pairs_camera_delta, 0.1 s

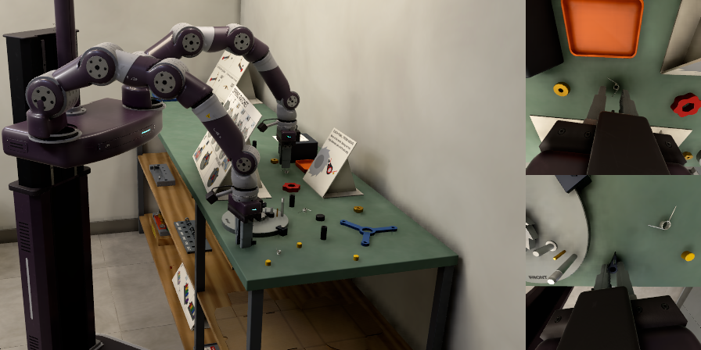R -51 172 1709, -4 94 34, 48 32 -81, 15. L 75 -42 2249, -3 94 34, 16 34 -93, 27. Base. Camera 756, 4 -94 -34

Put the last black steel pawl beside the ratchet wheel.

R: position x=+0 y=+0 z=+0 rotation rx=+0.0 ry=-0.1 rz=-0.1 grip=-5 | L: position x=+0 y=+0 z=+0 | base forward=+0 left=+0 turn_left=+0.0
